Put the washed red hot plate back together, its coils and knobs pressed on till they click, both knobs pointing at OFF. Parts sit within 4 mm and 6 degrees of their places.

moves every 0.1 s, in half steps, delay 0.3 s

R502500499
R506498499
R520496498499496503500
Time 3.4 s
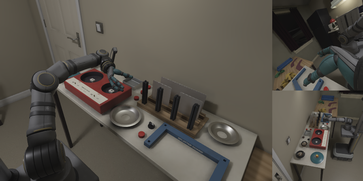C534 R493596406590528466464503407080t513490603i518589604m503590605e417586382

R545492494498492504500
R575486489497486506500
R606480484494480510500
R635474476491472512500
R657466468487464513500
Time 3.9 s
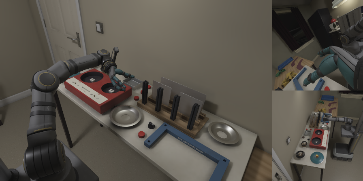C534 R496595406590529468466502406080t513490603i518589604m503590605e418585381

R674460456483458515500
R684452445477454516500
R688446433471448515500e574452452
R685440424466444513500e571450439
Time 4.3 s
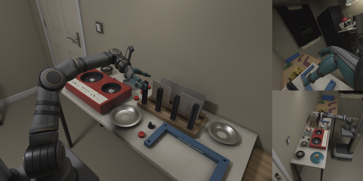C534 R519591403592534480481495402080t513490603i518589604m503590605e427581380

R671436413459440510500e565450429
R652434403452438510500e555454421
R627432397447436505500e544456414
R601432392443436501500e534458408
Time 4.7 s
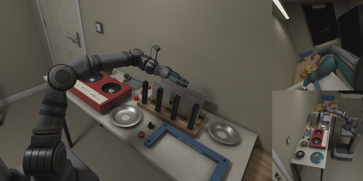C534 R552582393591541502512478403080t513490603i518589604m503590605e441573372

R570434394439436499500
R540436414431434494500
R515472451428434496500e505480434
R500540484427434506500e509490455
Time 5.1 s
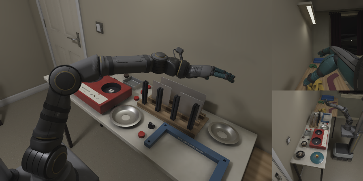C534 R577570375584550522548451427080t513490603i518589604m503590605e450565358

R489602502431436517500e512496472
R476628503440438524500e513500483
R464628498450442525500e511500484
R455614494459450524500
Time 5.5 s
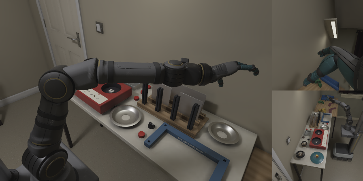C534 R582566364574561530567429479080t513490603i518589604m503590605e452561345

R454594492468458521500
R460574491476466519500
R470552492486476515500
R481530495492486510500
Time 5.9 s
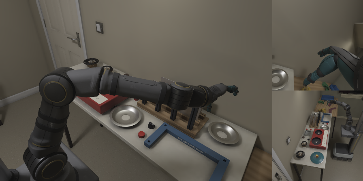C534 R575589364552580528575441529080t513490603i518589604m503590605e454561342

hold
R497502499498498501500
hold
hold
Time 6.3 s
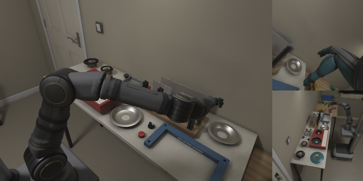C534 R568601363540588526573452548080t513490603i518589604m503590605e455561341

R520520514493502500500t500503501i500497501m500497500
R539540530487502498500t500509501i500491501m500491500
R557562545485504497500t500512501i500489501m500488500
R565572552489502497500t500512500i500488500m500488500
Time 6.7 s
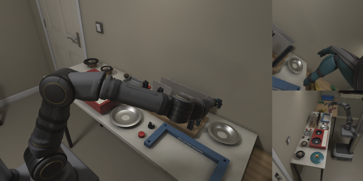C534 R568601362539588526573453549080t513490603i518589604m503590605e455561341

R568578553t500511500i500489500m500488500
R570580552t500511500i500489500m500488500
R567582551501500497500t500513500i500489500m500488500
R566584549502500496500t500512500i500489500m500488500
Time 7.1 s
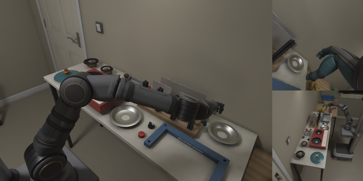C534 R578612370540590518573457552061t513503605i518576605m503577605e463567348

R565586547505500497500t500504500i500497500m500498500
R564586546509500499500t501518496i500488497m500494498
R557590541513498502500t500502500i500497500m500497500
R547590533515498505500t500507499i500493499m500496500
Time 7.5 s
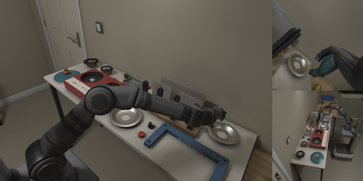C534 R591628380541589518573456552033t513516605i518562606m504562605e476579353

R527580519t502519493i499486496m500491498
R512562509505498501500t500497500i500502500m500499500
R504536502t499492502m500502501
hold
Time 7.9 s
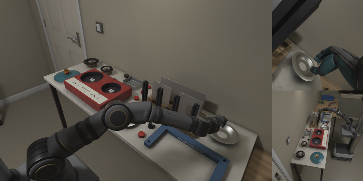C534 R601645387539589525574454550021t513524604i518556605m504559605e488596353

hold
Rt500498500
R498498501
hold
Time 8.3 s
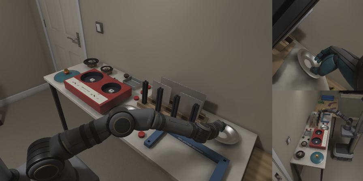C534 R601651387539588526573453550026t512520605i518558605m503559605e491602352

hold
hold
R499508498
R498516497
R498524492
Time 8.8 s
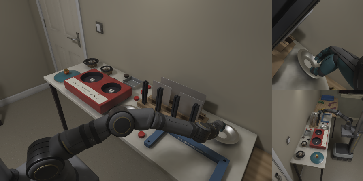C534 R601651388539588526573453550026t512520604i518559605m503559606e490602352

R497522490
R497522490
R499522494
R502524499
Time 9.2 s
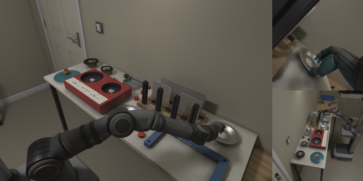C534 R601654387539588526573453550026t512520604i518559605m503559606e491602352

R505524504
R509518507
R511510507
R509504507
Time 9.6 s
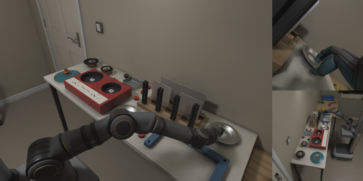C534 R601659386539588526573453550026t512520604i518559605m503559606e491604351

hold
hold
hold
R503500501t500504501i500497501m500494500
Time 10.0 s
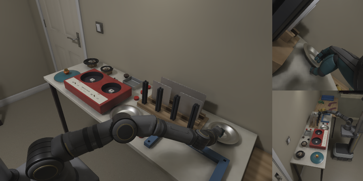C534 R603660387539588526573453550026t512520604i518559605m503559606e493608351

hold
R503500501t500505500i500496500m500494499
Rt500506500i500493500m500494500
Rt500506500m500495500
R500498500t500505500i500494500m500495500
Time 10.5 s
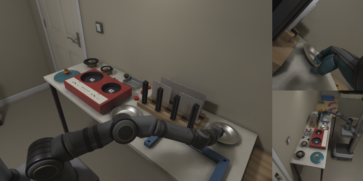C534 R603661387539588526573453550019t512523605i518556606m504554606e493609351

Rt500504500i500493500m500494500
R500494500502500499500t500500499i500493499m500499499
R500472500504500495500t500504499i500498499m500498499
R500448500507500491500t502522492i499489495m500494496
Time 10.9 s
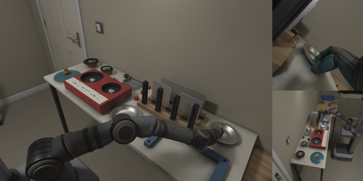C534 R603661387539588526573453550009t512528605i518550606m503550606e493609351

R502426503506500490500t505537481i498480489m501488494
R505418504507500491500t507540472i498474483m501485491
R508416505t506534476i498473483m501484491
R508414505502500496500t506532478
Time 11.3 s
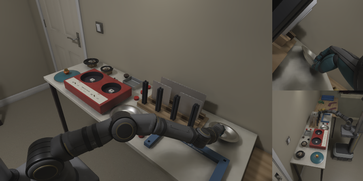C534 R603654387542586529572449548000t513534603i518546605m503547605e492606350

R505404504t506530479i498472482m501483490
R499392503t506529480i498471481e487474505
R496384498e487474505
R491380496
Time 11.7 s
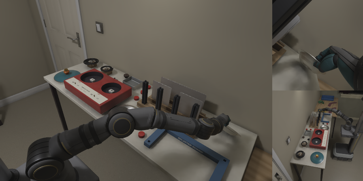C534 R605639388545584531570446547000t513539601i518547605m503548605e491600350

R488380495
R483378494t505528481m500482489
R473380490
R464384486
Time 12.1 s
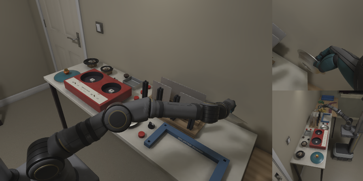C534 R604618388545584531570446547000t513539601i518547605m504548605e488595351

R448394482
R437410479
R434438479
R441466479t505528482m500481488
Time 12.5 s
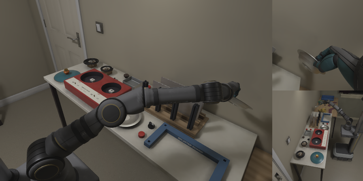C534 R598596386545584531570446547000t513539601i518547605m504548605e485588349

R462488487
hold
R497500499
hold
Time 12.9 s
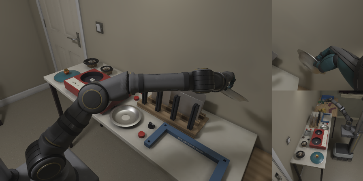C534 R587585382545584531569445547000t513539601i518547605m504548605e473575350

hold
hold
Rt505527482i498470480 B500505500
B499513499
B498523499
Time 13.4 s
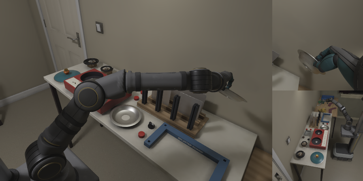C534 R586585382545584531570446547000t513539601i518547605m504547605e471572349

B497533499
Rt505527483m501481487 B496542499
B495549498
B495555497
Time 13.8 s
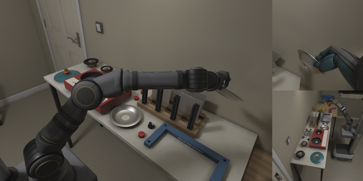C534 R582586384545584531570446547000t513539601i518547605m504547605e467573352

B494561497
B494566497
B494569497
Rt504527484 B494570497
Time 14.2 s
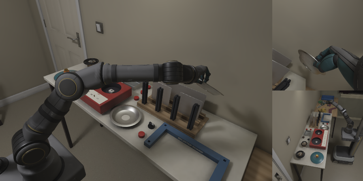C534 R566585394545584530570446546000t513538601i518547605m503547605e450573363

B493570498
B493569498
B494567497
B495563497
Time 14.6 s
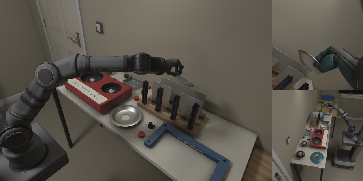C534 R542585409545584530570446546000t513538602i518547605m503547605e427573379

B495557498
B495550498
B496543498
B497535498
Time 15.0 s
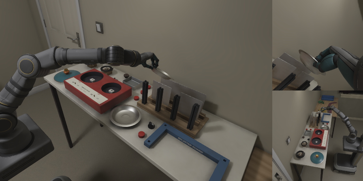C534 R519585425546584530571446545000t513538602i518546605m503546605e404572395

B498526499
B498516500
hold
Rt504527484i498470479m502481486
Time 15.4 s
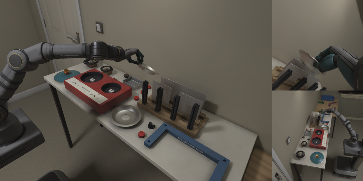C534 R504585435546584529571446545000t513538602i518546605m503546605e388572405

hold
hold
hold
hold
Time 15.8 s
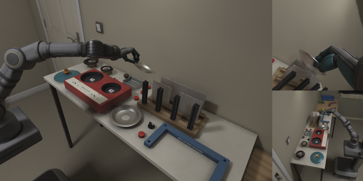C534 R501585437546584529571446545000t513538602i518546605m503546605e385573408

hold
R480492514500494500500
R459488529498488501500
R436500545498480501500
R423522555498474501500
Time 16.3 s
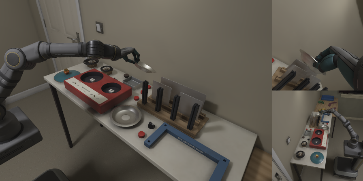C534 R501585437546584529571446545000t513537602i518546605m503546604e385573408

R418540558499472503500
R416550559499470503500
R420558557499468503500
R423564555498468501500
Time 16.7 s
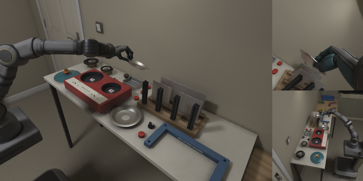C534 R491586444542584533566446553000t513537602i518546605m503546604e378567407

R428570552500468500500
R432574550502470499500
R439582543502472499500
R450586537502474499500
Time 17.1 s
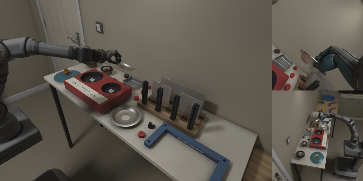C534 R475596455534585540555447565000t513537602i518546605m503546604e370563405

R468580524502480499500e517512520
R484562512503486501500
R495536503
R499516498
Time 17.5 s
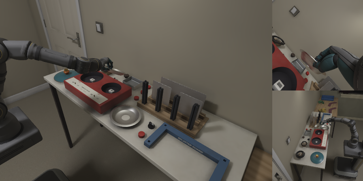C534 R463611463527584547542446573000t513537602i518546605m503546604e369562405

hold
hold
hold
hold
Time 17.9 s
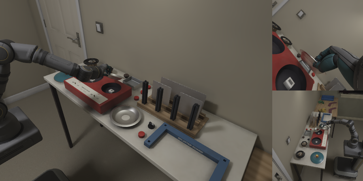C534 R461620465524584549537445575000t513537602i518546605m503546604e372564407

hold
R503498501
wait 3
R498520492t502525486i498472481
R494542485t501519491i498476485m501484489
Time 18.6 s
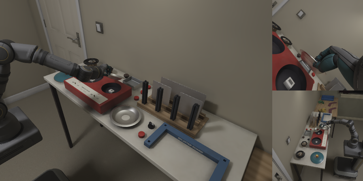C534 R461619465524584549537445575000t513537602i518546605m503546604e372564407

R493560483t500516493i498478487m501485489
R495564487t500514494i498480489m501487491
R495560487497498502500t500514494i498482490m500488492
R495554487494500501500t501513495i498483491m500489493
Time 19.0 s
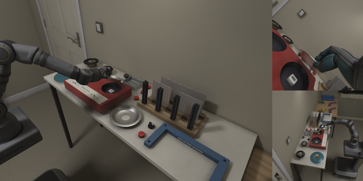C534 R460624463524584549537445575000t513536603i518546605m504546604e373565408

R496544489485500506500i498484492m500490493
R498538492478500510500t500513495i498486492m498491494
R500532496475500512500i499487493m497492495
R499528498477500511500t501515495i499488494
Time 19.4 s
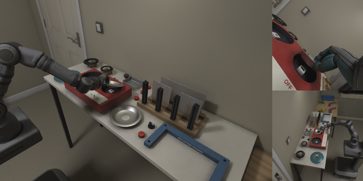C534 R459635461523585547537447576000t513534604i518544604m507545603e376567409

R499520498482500508500t502516494m499493496
R501516497485500506500t504518494m501493497
R502510499i499489495m501493497
hold
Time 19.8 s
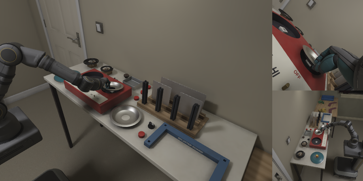C534 R459641460517592535540461583003t511529605i517543604m503545602e376568411

Rt501521493i497490496
hold
hold
R501502502488500507500t501511497i499495498m500497499
R501502502478500513500t501500500i502500500m500499500
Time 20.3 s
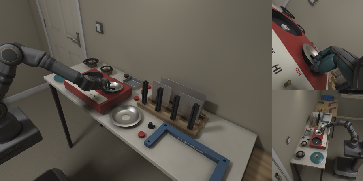C534 R459642459516594531541465584004t513527605i520544604m504545603e377568412

R501502502470500516500t501499500i501501500m500501500
R500502500471500515500t501500500i501501500m500501500
R498502497477500511500t500500499i501501499m500502499
R497500495483500507500t500500499i501502499m500502499
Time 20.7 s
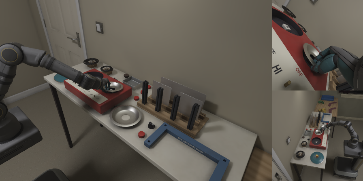C534 R459642459513596526542471586007t513525606i519545604m504545603e376569413

R497498490t500495499i501511500m500510501
R497492490t499492499i499517501m500516502
R497480490503500498500i497516501m499512502
R496468493511500496500t500497499i497507500
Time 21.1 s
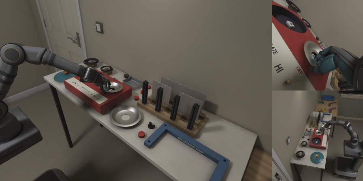C534 R458643458505599511543488589013t513522605i521547604m504548603e376570415

R496454493520500491500i498501500
R499448494523500489500t500501500
R501460497518500492500t500501500
hold
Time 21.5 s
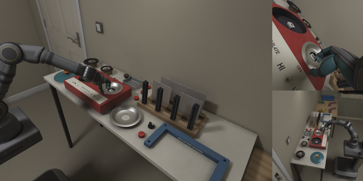C534 R457640457506599512543486589035t513515604i519564605m504562605e374568414

hold
R500500500
hold
R501498497499502498500t500502500i499498500m500498500
